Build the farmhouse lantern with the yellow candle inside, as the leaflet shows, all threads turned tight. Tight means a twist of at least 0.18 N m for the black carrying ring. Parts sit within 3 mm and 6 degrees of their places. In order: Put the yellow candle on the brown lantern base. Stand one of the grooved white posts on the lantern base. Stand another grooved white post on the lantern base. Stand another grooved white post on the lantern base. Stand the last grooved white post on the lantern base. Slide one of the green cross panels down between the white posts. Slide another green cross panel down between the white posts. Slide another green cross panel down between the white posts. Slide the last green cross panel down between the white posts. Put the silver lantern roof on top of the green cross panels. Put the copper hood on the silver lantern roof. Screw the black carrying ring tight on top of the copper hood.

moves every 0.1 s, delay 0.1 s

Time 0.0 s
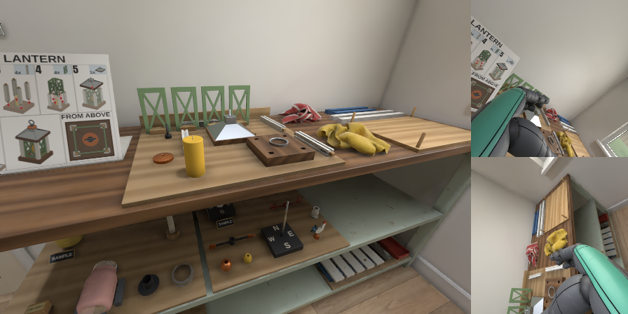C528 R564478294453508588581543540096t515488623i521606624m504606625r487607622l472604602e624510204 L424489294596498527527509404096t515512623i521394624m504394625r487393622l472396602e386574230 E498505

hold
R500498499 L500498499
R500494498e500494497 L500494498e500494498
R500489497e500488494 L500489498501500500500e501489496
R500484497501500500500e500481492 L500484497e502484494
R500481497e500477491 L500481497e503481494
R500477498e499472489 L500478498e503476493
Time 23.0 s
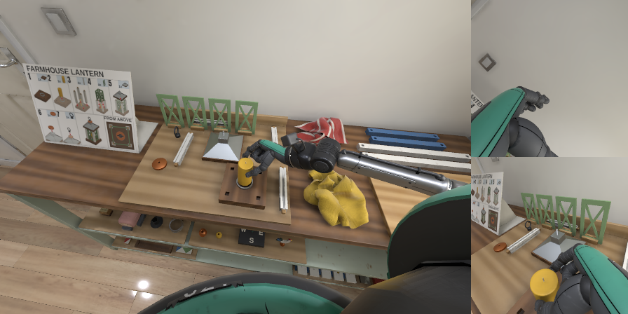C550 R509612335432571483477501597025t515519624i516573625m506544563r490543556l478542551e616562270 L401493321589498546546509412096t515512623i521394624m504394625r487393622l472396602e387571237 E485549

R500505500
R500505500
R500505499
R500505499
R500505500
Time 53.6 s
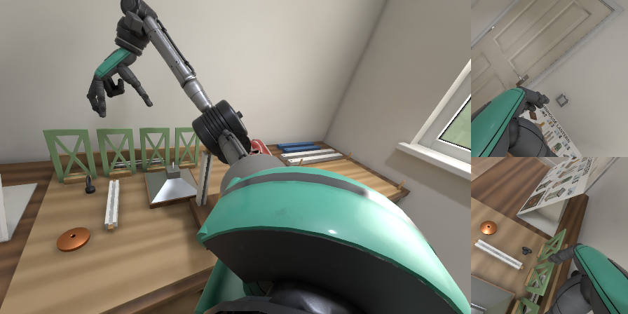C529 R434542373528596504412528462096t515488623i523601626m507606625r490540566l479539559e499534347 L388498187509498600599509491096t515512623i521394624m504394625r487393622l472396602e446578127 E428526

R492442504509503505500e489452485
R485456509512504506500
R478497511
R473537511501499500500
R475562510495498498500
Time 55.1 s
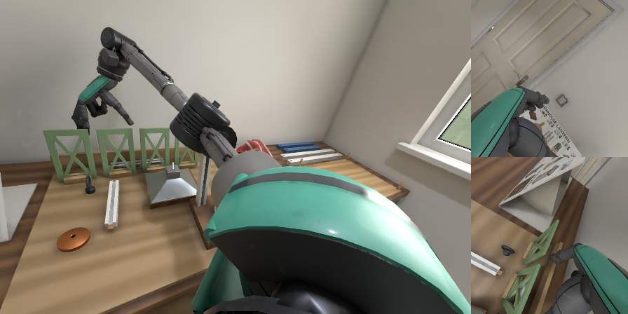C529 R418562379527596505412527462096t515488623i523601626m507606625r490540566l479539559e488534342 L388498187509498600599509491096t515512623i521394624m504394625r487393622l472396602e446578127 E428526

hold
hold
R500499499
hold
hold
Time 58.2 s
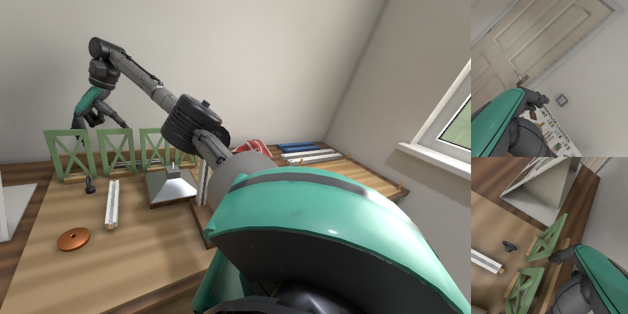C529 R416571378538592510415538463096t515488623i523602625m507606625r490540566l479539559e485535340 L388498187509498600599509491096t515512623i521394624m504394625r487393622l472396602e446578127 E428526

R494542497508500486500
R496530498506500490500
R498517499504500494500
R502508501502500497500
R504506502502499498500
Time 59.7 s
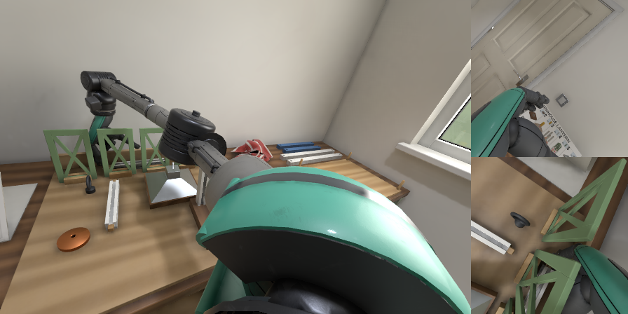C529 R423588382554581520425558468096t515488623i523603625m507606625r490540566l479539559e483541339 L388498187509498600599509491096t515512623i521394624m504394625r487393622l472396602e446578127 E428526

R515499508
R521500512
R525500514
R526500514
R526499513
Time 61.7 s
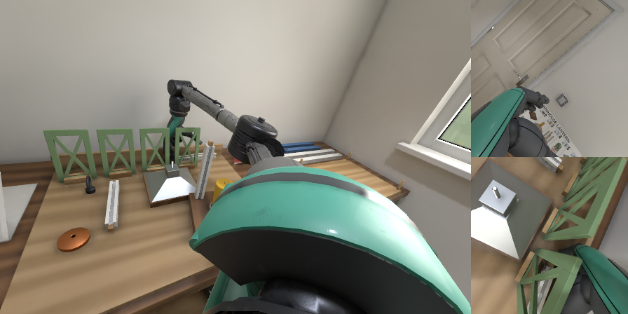C529 R470587408554582520425558468096t515488623i523603625m507606625r490540566l479539559e518541351 L388498187509498600599509491096t515512623i521394624m504394625r487393622l472396602e446578127 E428526

R525500513
R525499514
R524499514
R524499513
R519500510
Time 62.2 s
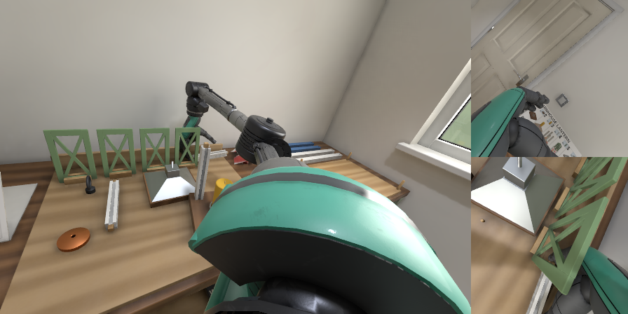C529 R483587415554582520425558468096t515488623i523603625m507606625r490540566l479539559e522541351 L388498187509498600599509491096t515512623i521394624m504394625r487393622l472396602e446578127 E428526

R513500507
R506500503
hold
hold
hold
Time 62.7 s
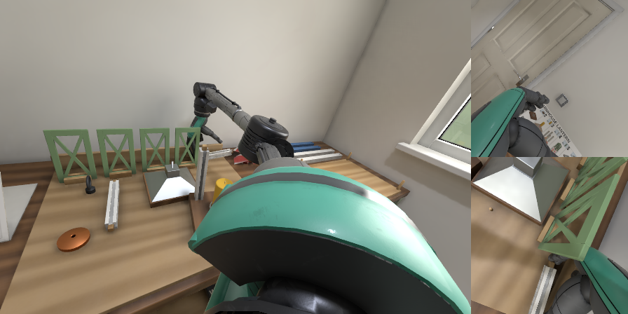C529 R488587418555581520425558468096t515488623i523604625m507606625r490540566l479539559e524541351 L388498187509498600599509491096t515512623i521394624m504394625r487393622l472396602e446578127 E428526

hold
hold
hold
hold
hold
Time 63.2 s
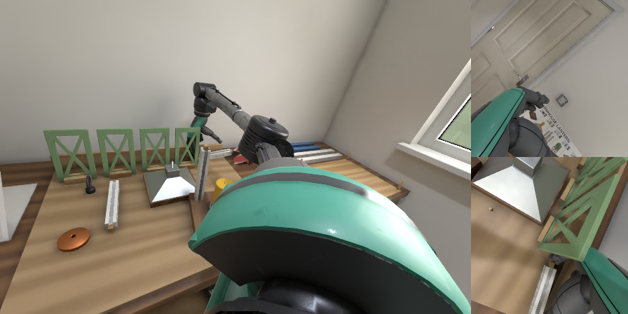C529 R488587418555581520425558468096t515488623i523604625m507606625r490540566l479539559e524541351 L388498187509498600599509491096t515512623i521394624m504394625r487393622l472396602e446578127 E428526

hold
hold
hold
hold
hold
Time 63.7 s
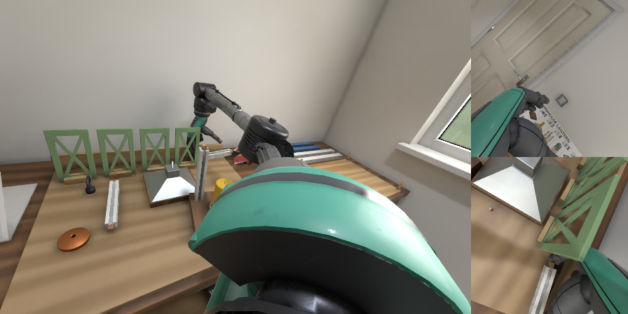C529 R488587418555581520425558468096t515488623i523604625m507606625r490540566l479539559e524541351 L388498187509498600599509491096t515512623i521394624m504394625r487393622l472396602e446578127 E428526

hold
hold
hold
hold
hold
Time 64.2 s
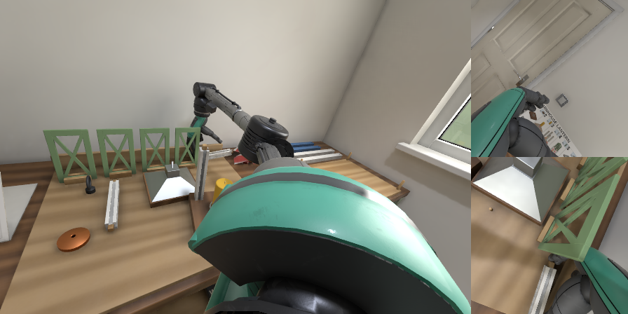C529 R488587418555581520425558468096t515488623i523604625m507606625r490540566l479539559e524541351 L388498187509498600599509491096t515512623i521394624m504394625r487393622l472396602e446578127 E428526

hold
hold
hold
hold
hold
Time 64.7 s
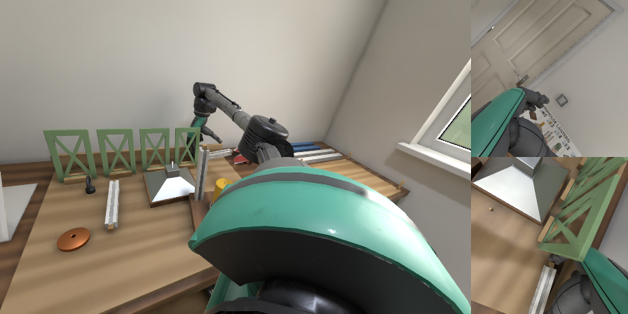C529 R488587418555581520425558468096t515488623i523604625m507606625r490540566l479539559e524541351 L388498187509498600599509491096t515512623i521394624m504394625r487393622l472396602e446578127 E428526

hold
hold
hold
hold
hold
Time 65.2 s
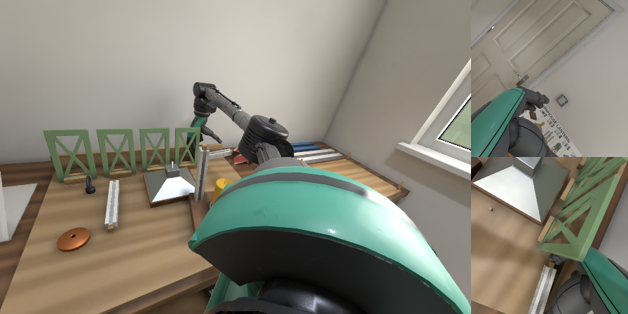C529 R488587418555581520425558468096t515488623i523604625m507606625r490540566l479539559e524541351 L388498187509498600599509491096t515512623i521394624m504394625r487393622l472396602e446578127 E428526

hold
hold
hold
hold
R498480499
R496462498500501500500
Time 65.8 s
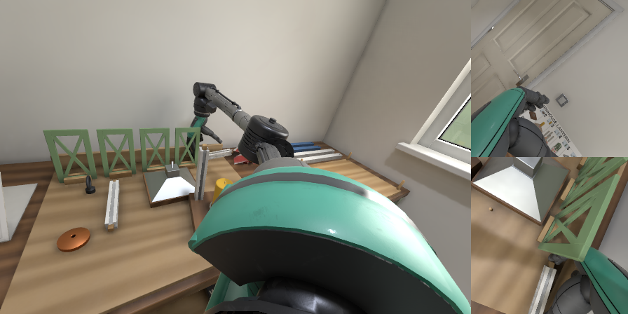C529 R488587418555581520425558468096t515488623i523604625m507606625r490540566l479539559e524541351 L388498187509498600599509491096t515512623i521394624m504394625r487393622l472396602e446578127 E428526

R498456498501505503500
R503465499501508505500
R505480500501507504500
R502493501
hold
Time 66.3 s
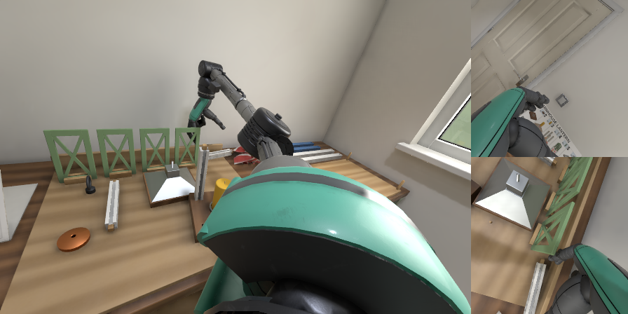C529 R487571417552584516419554476096t515488623i523604625m507606625r490540566l479539559e524537351 L388498187509498600599509491096t515512623i521394624m504394625r487393622l472396602e446578128 E428526

R499500500
hold
hold
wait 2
Rm500499500
Ri498502499m499485500
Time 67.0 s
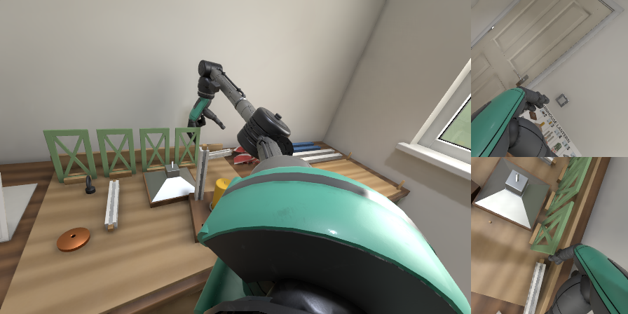C529 R487571417552584516420554476096t515488623i523604625m507606625r490540566l479539559e523537351 L388498187509498600599509491096t515512623i521394624m504394625r487393622l472396602e446578127 E428526

Ri495502499m498459488
Ri493502499m499444465
Ri494502498m500454452
Ri496502499m502477461
hold
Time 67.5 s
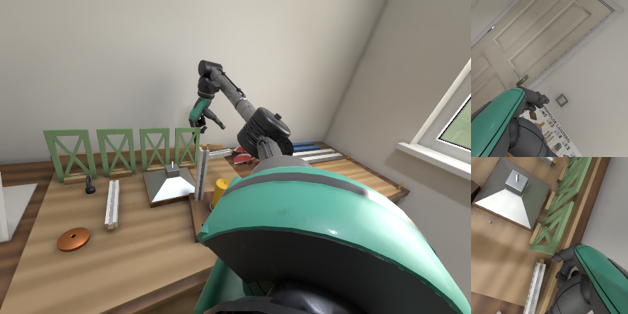C529 R487571417552584516420554476072t515488623i516604624m506546586r490540566l479539559e523537351 L388498187509498600599509491096t515512623i521394624m504394625r487393622l472396602e446578127 E428526

hold
hold
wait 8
R503494501501505503500t500510502i500496502
R506489502502511507500t500516502i500490502
R511487505502518512500t500517501i500489501
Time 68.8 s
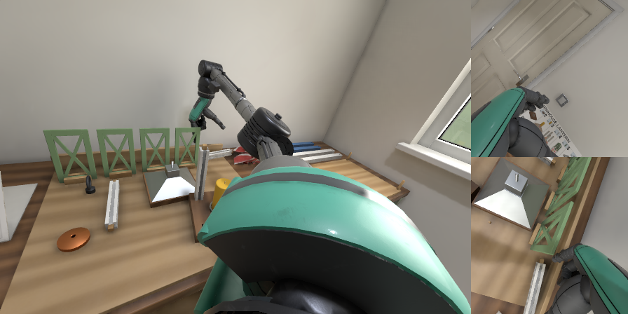C529 R488570417551584516419554478070t515489623i515605624m507543575r490540566l479539559e524537351 L388498187509498600599509491096t515512623i521394624m504394625r487393622l472396602e446578127 E428526

R515490507502522514500t500512500i500488500
R518493509502525516500t500510500i500488500
R519495510502525516500t500512500i500487500
R520498512502525517500t500516500i500487500
R520501513501525517500t500512500i500488500
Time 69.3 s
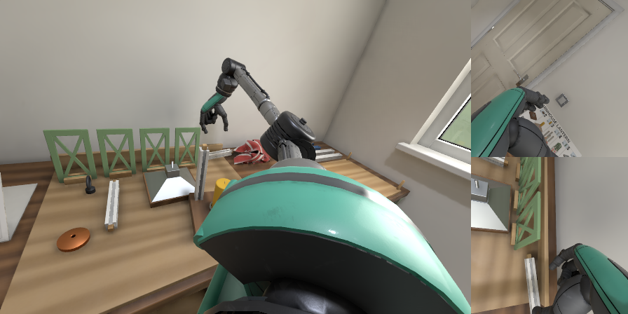C529 R494566420533594503406532514038t515511625i515585625m507543575r490540566l479539559e539536349 L388498187509498600599509491096t515512623i521394624m504394625r487393622l472396602e446578127 E428526

R521504514500525517500t500500499i500495500e532501490
R521508515498524517500t501505499i501492499m500500498r500500499l500500499
R521513518497524518500t500499500i500498500m500500499r500499500l501500500
R522518520495524517500t500502500i500496500r500499500l500500501
R520525523493524516500t500502500i500497500r500500501l500500501
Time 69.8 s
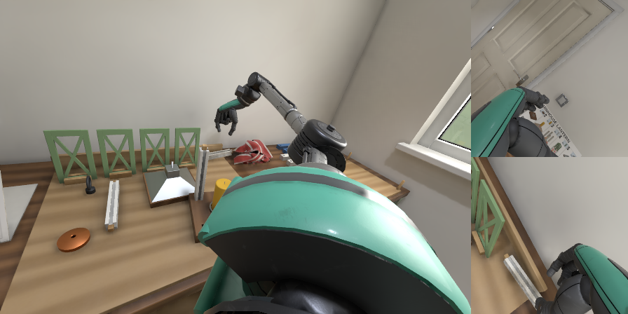C529 R503570428502600493416505553021t516522624i516572625m507543574r490540566l479539559e553536344 L388498187509498600599509491096t515512623i521394624m504394625r487393622l472396602e446578128 E428526

R516532524491523514500t501515497i502485497m500500498r500501498l500500498
R510533519492517509500t500501500i500499500m500500501r500501500l500500499
R505527511494510504500t501511498i501490498m500500499r500500498l500500499
R502515504497504501500t499493502i498507502m500500502r500500501l500500501
R500505501i499505501
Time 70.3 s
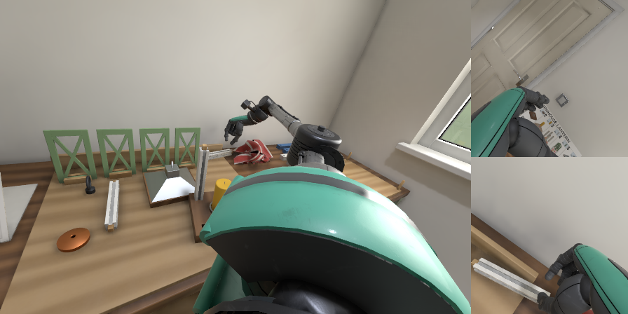C529 R509585437478596483438500579008t516530623i516563624m507543573r490540565l478539559e551539346 L388498187509498600599509491096t515512623i521394624m504394625r487393622l472396602e446578127 E428526

hold
hold
R499509500
R499519499500499501500
R499524499
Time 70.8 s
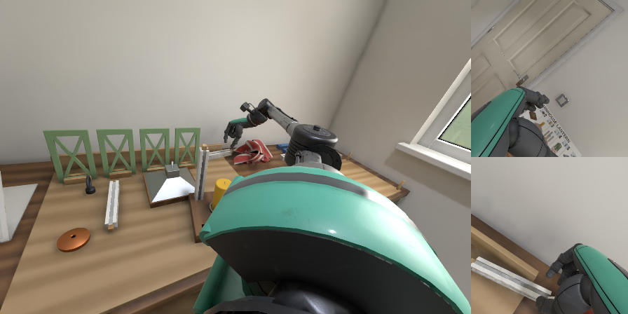C529 R509586437478596483438500579018t515523625i515570625m507543575r490540566l478539559e550539346 L388498187509498600599509491096t515512623i521394624m504394625r487393622l472396602e446578128 E428526

R499522499
R499518499
R499512499
R500506500
hold
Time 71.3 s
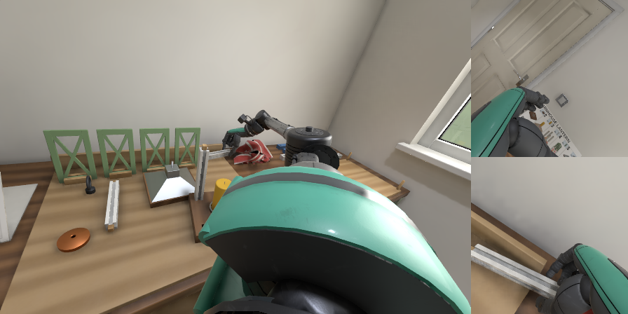C529 R509597437477596482438500578019t515523625i515570625m507543575r490540566l478539559e549540346 L388498187509498600599509491096t515512623i521394624m504394625r487393622l472396602e446578128 E428526

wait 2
R500499500
Re501503500
hold
Re501508499 Le500501499
hold
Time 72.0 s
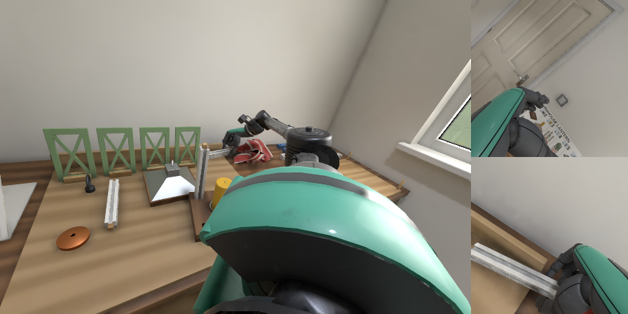C529 R509596437477596483438500578019t515523625i515570625m507543575r490540566l478539559e550540346 L389497187509498600599509491096t515512623i521394624m504394625r487393622l472396602e446578127 E428526

Re501507499 Le502500500
hold
Re499508499
hold
Re500508498
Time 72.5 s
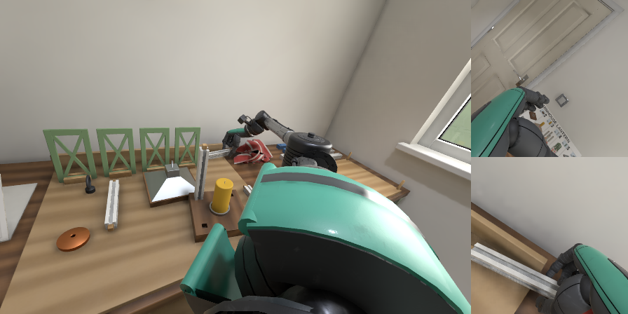C529 R509597437477596482438500578019t515523625i515570625m507543575r490540566l478539559e550544346 L388498187509498600599509491096t515512623i521394624m504394625r487393622l472396602e446578127 E428526

Re500509498
Re499511498
hold
hold
hold
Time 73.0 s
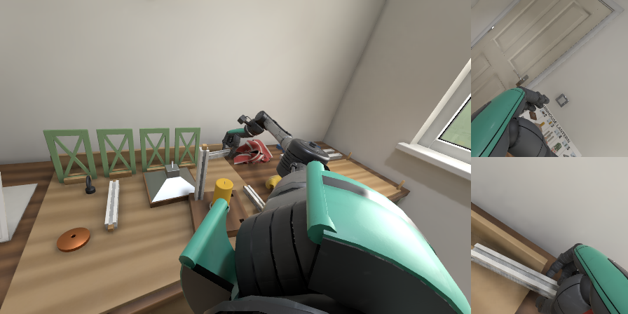C529 R509597437477596483438499578019t515523625i515570625m507543575r490540566l478539559e549548345 L388498187509498600599509491096t515512623i521394624m504394625r487393622l472396602e446578127 E428526

hold
Rt500507500i500496500
Ri500495500
Rt500507500
Rt500506500i500495500
Rt500505500i500495500
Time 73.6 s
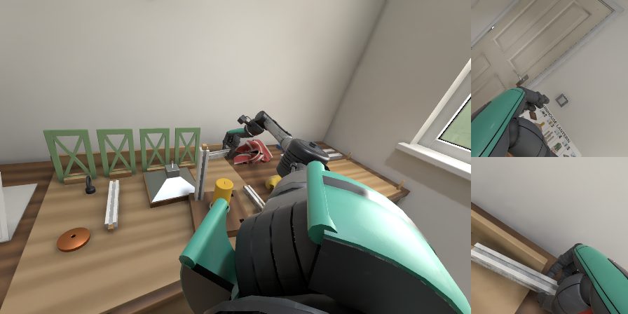C529 R509597437477596483438499578010t515530625i515566625m507543575r490540566l478539559e549548345 L388498187509498600599509491096t515512623i521394624m504394625r487393622l472396602e446578127 E428526

Rt500500499i500495500
Rt501510497i501491497m500500499r500500499
Rt502521492i503481493m500500497r500500497l501500498
Rt504533486i505472487
Rm500500497r500500497l501501497
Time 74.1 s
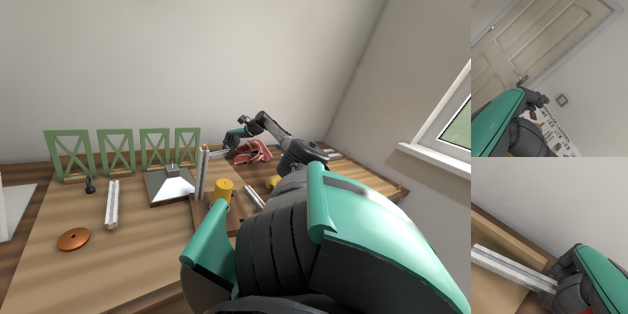C529 R509597437477596483438499578006t515532624i515562625m507543573r490540564l479539558e549548345 L388498187509498600599509491096t515512623i521394624m504394625r487393622l472396602e446578127 E428526

R501496499i505472487m500500497r500500497
R503486496m500500497r500500497l501500498
R508474493501500499500t504529488m500500497r500500497l500500498
R515462490503499498500e519507489
R522455488504499498500m500500497r500500497l500500498e519506490
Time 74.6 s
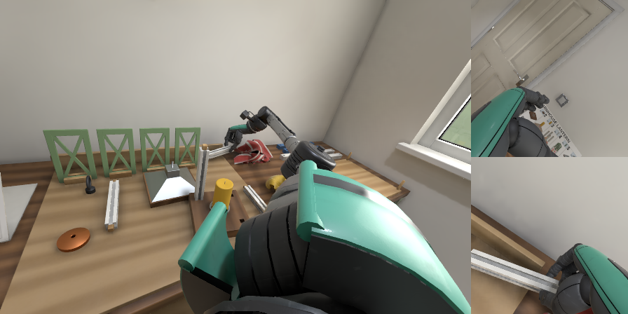C529 R511590435478596484438499578005t514533624i516563625m507543568r490540560l479540555e552549344 L388498187509498600599509491096t515512623i521394624m504394625r487393622l472396602e446578127 E428526

R530457488502500499500e515503492
R533465490498500500500t505530487m500500497r500501497l500501498
R529478493496500502500
R520489496496500502500m500501498l500501498
R509496498497500501500
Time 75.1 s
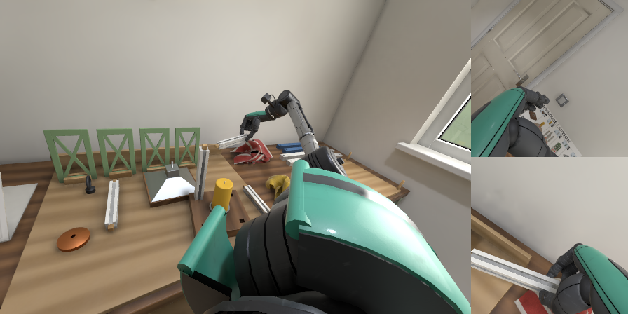C529 R525573430478596484438498578005t514533624i516563625m507543565r490541557l478541552e559550341 L388498187509498600599509491096t515512623i521394624m504394625r487393622l472396602e446578127 E428526

R502499499m500501498r499501499l500501499
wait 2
Rr500502499
hold
R501495500e503493499 L501495500e500496501
R501487500500500501500e508480498 L502486499500500501500e502487500
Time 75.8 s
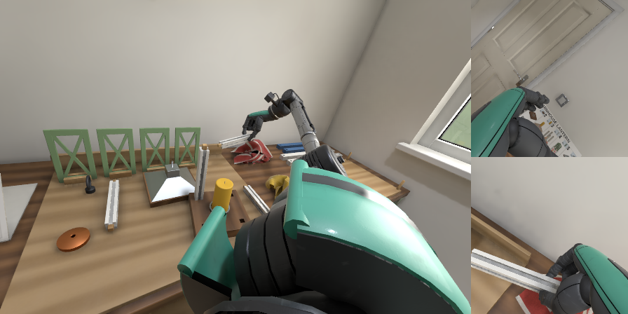C529 R526572430477596482438500578005t515533624i516563625m507545563r490543556l478542551e558549341 L388498187509498600599509491096t515512623i521394624m504394625r487393622l472396602e446578127 E428526

R501478500e511468497 L503477498e504478499
R501473499e510464497 L503472498e504472498
R501472500e508466498 L502473499e504472499
R500475500e507467498 L500475501e504474500
R499478501e507469498 L498479501e505476501
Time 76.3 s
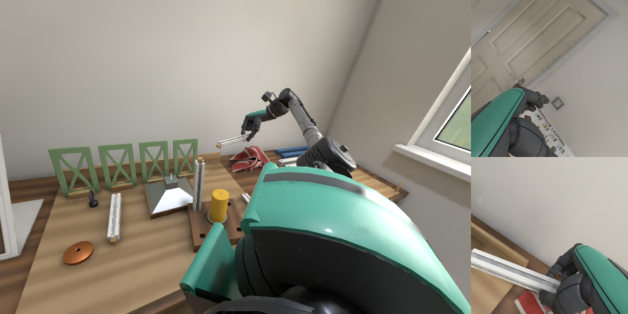C528 R522571432477596482438499578005t515533624i516563625m507545563r490543555l478542551e557544342 L385496188509498600599510491096t515512623i521394624m504394625r487393622l472396602e442577128 E428526

R499479500e507469498 L497481501e505477501
R499483500e506470498 L498486501e507480502
Re505477498 L498493501500500499500e506488502
R500498500500500499500 L498499500
R500501500
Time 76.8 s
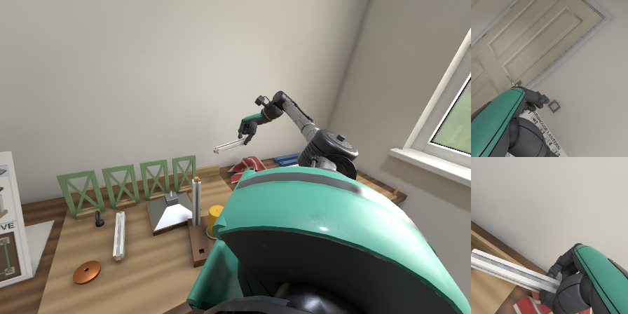C527 R515575433477596482437499578005t515533624i516563625m507545563r490543555l478542551e555542343 L379500190509498600599510491096t515512623i521394624m504394625r487393622l472396602e440579131 E428526

hold
hold
Rt506529488
B500500496
B501500487
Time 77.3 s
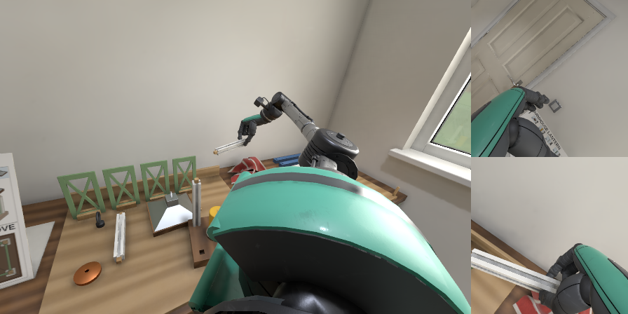C527 R516575433478596482437500578005t515533624i516563625m507545563r490543555l478542551e555541343 L379501190509498600599509491096t515512623i521394624m504394625r487393622l472396602e440579131 E428526

B501500474
B502500462
B503499451
B503499441
Rt502529488 B503499432
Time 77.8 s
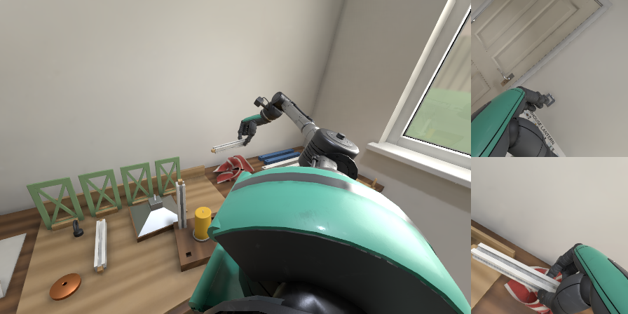C527 R516575433478596482437500578005t517533624i515563625m507545563r490543555l478542551e555541343 L379501190509498600599509491096t515512623i521394624m504394625r487393622l472396602e440579131 E428526

B504499426
B505499421
B504499418
B504499417
B504499419
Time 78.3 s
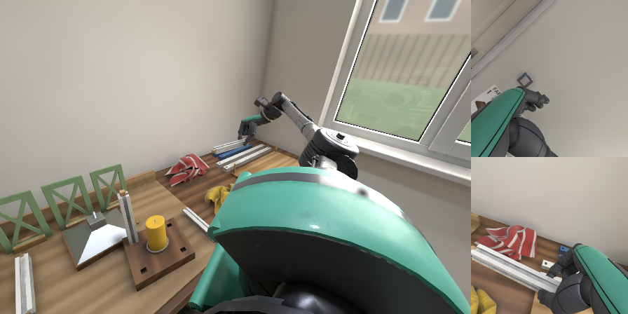C527 R516575433478596482437500578005t517533624i515563625m507545563r490543555l478542551e555541343 L379501190509498600599509491096t515512623i521394624m504394625r487393622l472396602e440579131 E428526

B504499423
B504499428
B504499435
B503499444
B502499455
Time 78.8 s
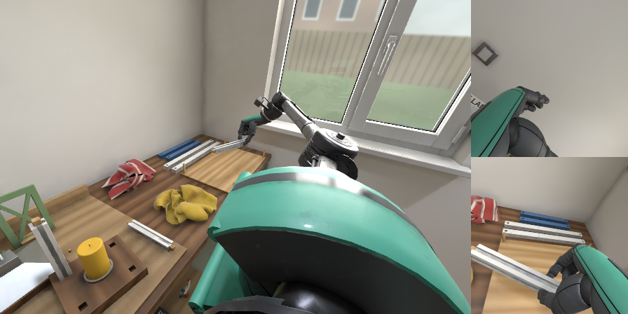C527 R516575433478596482437500578005t516533624i515563625m507545563r490543555l478542551e555541343 L379501190509498600599509491096t515512623i521394624m504394625r487393622l472396602e440579131 E428526

B501500466
B501500478
B501500490
Rt501529488i505471487
hold
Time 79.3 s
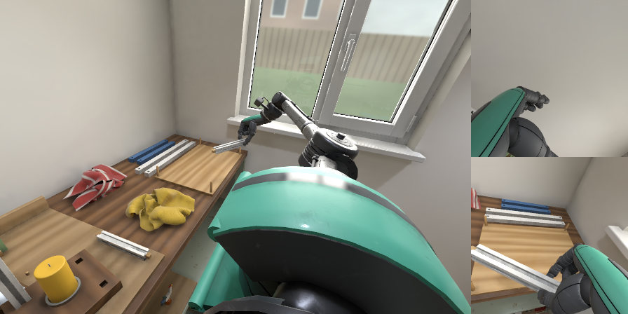C527 R516575433477596482437500578005t516533624i515563625m507545563r490543555l478542551e555541343 L379501190509498600599509491096t515512623i521394624m504394625r487393622l472396602e440579131 E428526

hold
hold
Rt505529488i504471486 E502500
E518504
E546510
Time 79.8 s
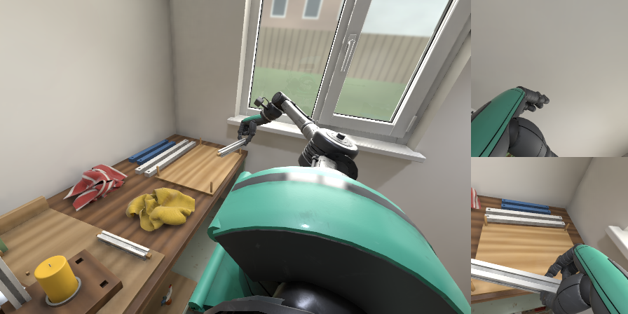C527 R516575433478596482437500578005t512534624i517563625m507545563r490543555l478542551e555541343 L379501190509498600599509491096t515512623i521394624m504394625r487393622l472396602e440579131 E428526

Rt507529488 E582518
E613524
E632529
E636530
E623527
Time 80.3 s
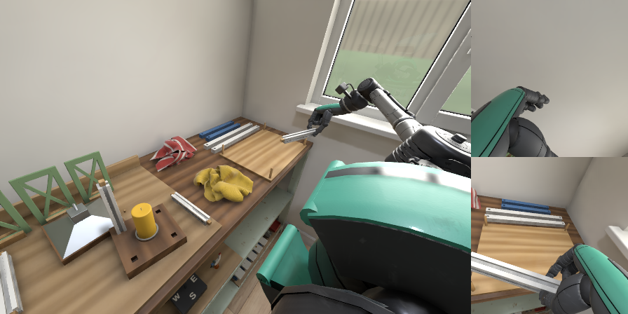C534 R595573411472596492473500596005t514533624i516563625m507545563r490543555l478542551e596539313 L374498242548498588588509453096t515512623i521394624m504394625r487393622l472396602e407576163 E451531

E595521
E558512
hold
hold
hold
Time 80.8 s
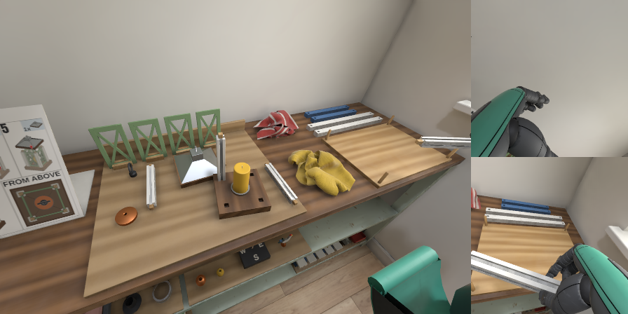C542 R668570349472596506520500598005t514533624i516562625m507545563r490543555l478542551e624536261 L394495298582498557557509418096t515512623i521394624m504394625r487393622l472396602e388573213 E478537

hold
hold
hold
R486496500
R471493501500499499500
R459490500503495496500t506529488
